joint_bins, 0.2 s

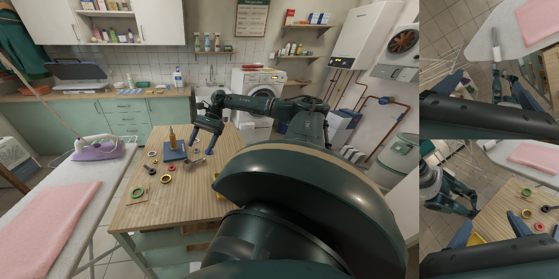R joints 70 97 -72 94 -43 88 -93, 339 -426 244, 3 70 -71, 100 -3 2, 76. L joints -24 136 37 88 131 -94 25, 435 322 428, 0 0 -100, 0 -100 0, 110. Torso joints 477. Base. Head -58 33. Camera 76 -76 565, 44 -71 -55, -85 -53 0

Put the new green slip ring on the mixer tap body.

128 129 128 129 128 128 128 177 129 127 128 129 128 128 128 255 128 163 126 149 128 128
